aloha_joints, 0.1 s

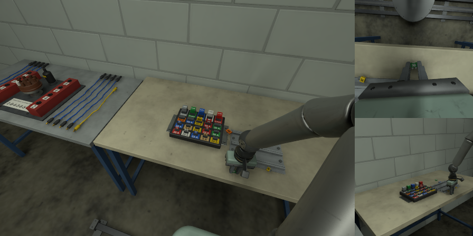R joints 26 30 34 133 -38 27 31, 406 25 8, 0 0 -100, -14 99 0, 18. Torso joints 519. Base. Camera 10 173 688, 67 20 -71, 28 -96 0
[0.450, 0.520, 0.585, 2.316, -0.658, 0.466, 0.539, 0.16, 0.519, 0.000, 0.000, 0.000]

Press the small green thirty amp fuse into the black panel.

[0.468, 0.514, 0.607, 2.314, -0.654, 0.479, 0.500, 0.00, 0.519, 0.000, 0.000, 0.000]
